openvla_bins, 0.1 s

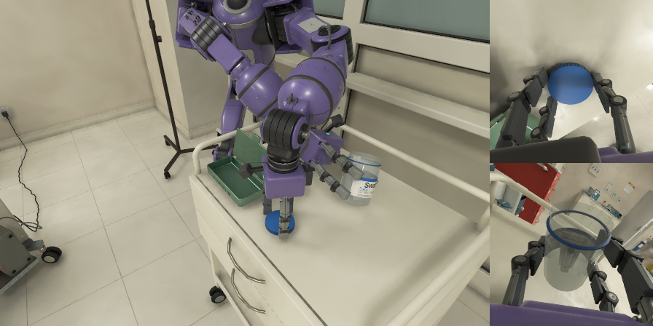R 256 40 642, 47 59 -66, -82 1 -57, 69. L 86 135 687, 4 81 59, 6 59 -81, 67. Camera 1259, -4 -81 -59

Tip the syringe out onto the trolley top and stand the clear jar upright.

131 124 129 121 118 133 117 129 128 128 128 128 128 176
